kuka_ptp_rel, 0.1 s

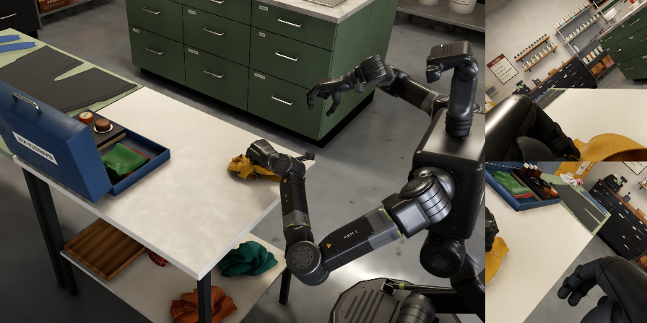R joints 90 36 -53 127 54 -103 62, 480 -100 203, 21 5 -98, 96 18 21, 45, tips 15 17 124, 24 77 125, 6 77 125, -10 40 66, -21 39 59. L joints 56 39 -52 110 21 -45 41, 611 83 55, 51 -25 -82, -74 37 -57, 0, tips 13 -41 125, 20 -49 125, 2 -49 125, -10 -41 57, -22 -41 52. Torso joints 180. Base. Camera 2 1226 1044, 40 -68 -61, -85 -52 3

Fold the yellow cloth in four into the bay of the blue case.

R: PTP_REL {A1 -1.56, A2 0.94, A3 0.24, A4 1.04, A5 -0.94, A6 2.72, A7 -1.01}
L: PTP_REL {A1 1.61, A2 0.18, A3 0.07, A4 0.45, A5 1.98, A6 -2.16, A7 -0.31}
L: SET_ring({ring_x -0.4, ring_y -0.9, ring_z -0.7})
L: SET_little({little_x -0.3, little_y -0.9, little_z -0.6})
